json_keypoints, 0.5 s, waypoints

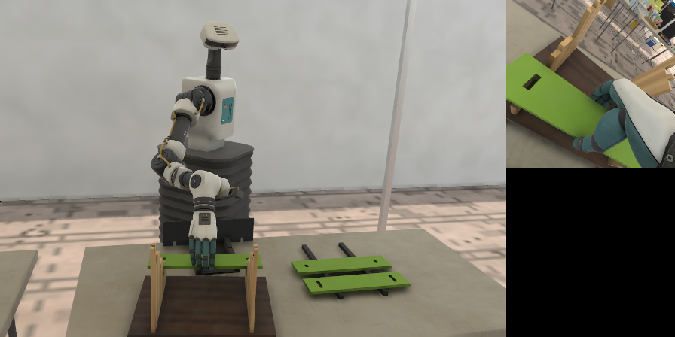R 453 -688 103, 2 1 -100, 56 -83 0, 70, tips 15 4 125, 21 89 125, 4 89 125, -12 89 122, -28 85 109. Base. Camera 1142 -1732 746, -45 85 -28, 87 49 5
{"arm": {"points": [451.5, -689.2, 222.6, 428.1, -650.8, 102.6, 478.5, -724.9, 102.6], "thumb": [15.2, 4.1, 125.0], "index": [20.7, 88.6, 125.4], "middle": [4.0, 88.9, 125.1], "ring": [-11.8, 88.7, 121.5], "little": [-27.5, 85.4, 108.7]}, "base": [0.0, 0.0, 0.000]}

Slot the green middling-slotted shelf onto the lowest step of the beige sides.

{"arm": {"points": [451.8, -689.8, 219.5, 432.7, -657.8, 99.5, 474.6, -719.6, 99.6], "thumb": [16.9, 49.2, 116.0], "index": [20.9, 62.0, 122.4], "middle": [3.9, 74.5, 123.2], "ring": [-11.1, 80.7, 121.4], "little": [-27.5, 86.2, 109.0]}, "base": [-0.1, 0.0, 0.000]}
